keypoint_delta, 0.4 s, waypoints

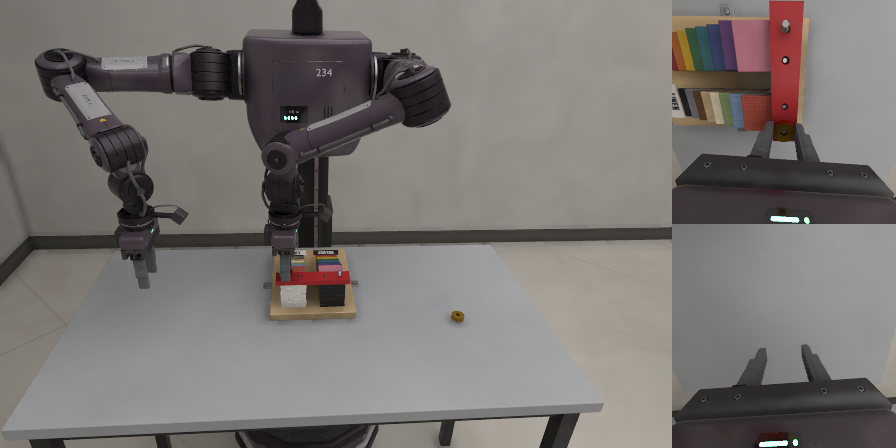R -385 581 845, 0 100 0, 8 0 -100, 49. L -96 603 906, 0 100 0, 1 0 -100, 29. Base. Camera 1553, 1 47 88, 100 -3 0

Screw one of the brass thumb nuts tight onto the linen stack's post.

R500500500 L499500501485499536516499464 B500500500
